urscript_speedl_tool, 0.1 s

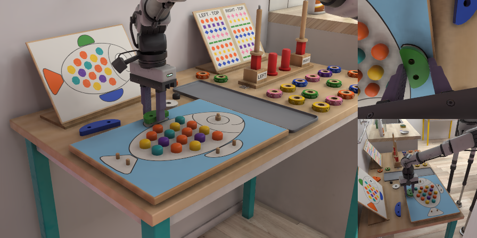R -63 392 950, 0 100 0, -72 0 69, 36. Base. Camera 1200, 0 40 92, 100 1 0

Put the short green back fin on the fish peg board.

speedl(in_tool([0.000, -0.003, 0.025, 0.00, 0.00, 0.00]), a=5)
rq_move(194)
set_base([0.000, 0.000, 0.00])
